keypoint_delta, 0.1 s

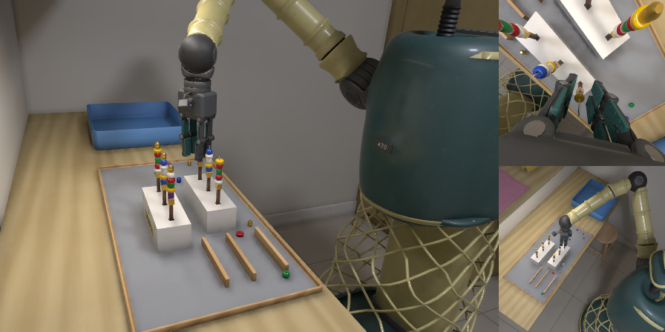R -110 346 936, 0 100 0, -83 0 56, 29. Camera 499, 2 38 93, 100 -6 0

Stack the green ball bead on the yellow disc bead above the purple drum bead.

R500496500499501501499501501
